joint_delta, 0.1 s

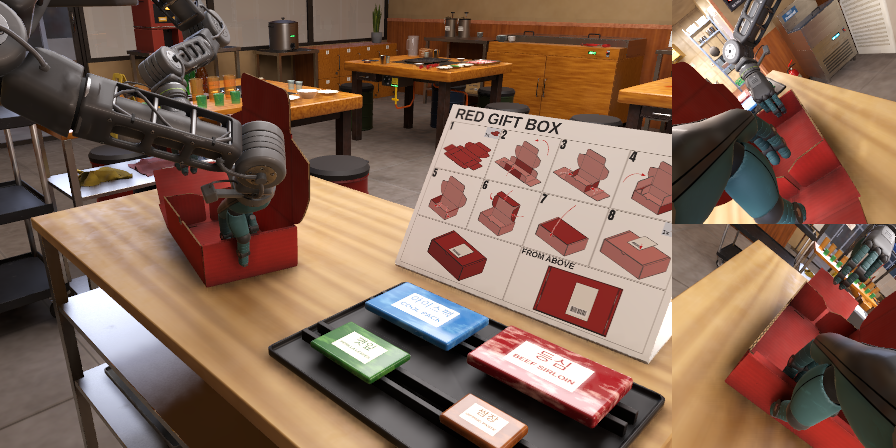R joints -37 46 6 106 81 -74 -112, 221 -364 862, 8 1 -100, -28 96 -1, 4, tips 17 39 124, 23 58 123, 5 57 122, -10 43 54. L joints 42 30 -114 129 -6 -53 49, 140 -74 946, 6 -13 -99, -27 95 -14, 55, tips 15 -12 124, 24 -81 126, 7 -82 125, -10 -40 66. Torso joints 531. Base. Camera 156 -1242 1262, 23 90 -37, 97 -25 -1

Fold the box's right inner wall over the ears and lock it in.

R509496488488497501501496t502533483i498491497m500492496r500499502 L470647478561357607530501t500501500m500500500r500501500 T499
